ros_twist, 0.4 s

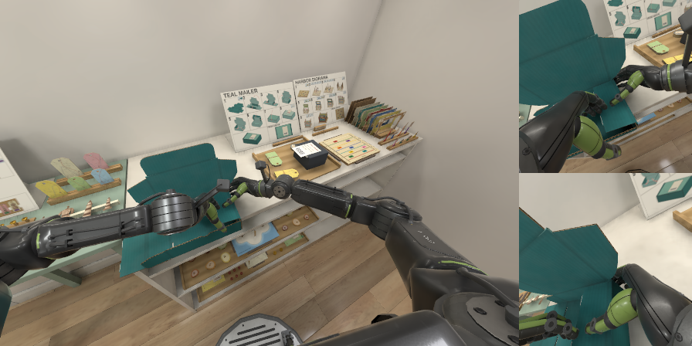R 524 17 908, -15 91 -39, 97 7 -22, 92, tips 19 -6 125, 21 102 125, 4 99 125, -13 102 121, -28 96 107. L 415 38 941, -2 -36 -93, -97 -23 11, 74, tips 15 -2 125, 21 -91 125, 4 -91 125, -12 -91 122, -28 -93 108. Base. Camera 104 -19 1403, 71 -16 -69, -22 -98 0

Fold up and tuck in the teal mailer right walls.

right_twist: {linear: {x: 0.004, y: -0.066, z: 0.021}, angular: {x: -0.09, y: -0.01, z: 0.03}}
right_gripper: {position: 0.092}
right_thumb: {thumb_x: -0.001, thumb_y: -0.005, thumb_z: 0.000}
right_index: {index_x: 0.000, index_y: 0.000, index_z: 0.000}
right_middle: {middle_x: 0.000, middle_y: 0.003, middle_z: 0.000}
right_ring: {ring_x: 0.000, ring_y: 0.000, ring_z: 0.000}
right_little: {little_x: 0.000, little_y: 0.006, little_z: -0.004}
left_twist: {linear: {x: -0.002, y: 0.001, z: -0.033}, angular: {x: 0.01, y: -0.08, z: 0.00}}
left_gripper: {position: 0.074}
left_thumb: {thumb_x: -0.001, thumb_y: 0.005, thumb_z: -0.001}
left_index: {index_x: 0.000, index_y: -0.003, index_z: 0.000}
left_middle: {middle_x: 0.002, middle_y: 0.000, middle_z: 0.000}
left_ring: {ring_x: 0.000, ring_y: 0.000, ring_z: 0.000}
left_little: {little_x: 0.000, little_y: 0.000, little_z: 0.000}
cmd_vel: {linear: {x: 0.000, y: 0.000}, angular: {z: 0.000}}
